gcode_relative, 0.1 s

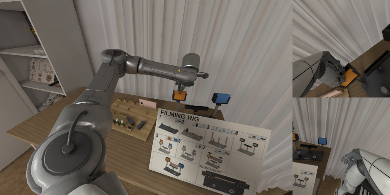R 649 -147 320, -10 28 -95, 98 21 -4, 104, tips 9 -10 133, 25 112 135, 7 113 135, -11 113 131. L 707 367 231, -6 10 -99, -83 -55 0, 0, tips 17 -43 134, 26 -58 135, 6 -56 134, -11 -46 60. Base. Head 46 33. Camera 123 70 587, 58 61 -55, 72 -69 0

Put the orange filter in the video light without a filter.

T2 M100 (thumb) 0.5 4.5 1.5
T2 M100 (index) -0.2 -2.4 1.1
T2 M100 (middle) 0.3 -3.5 2.1
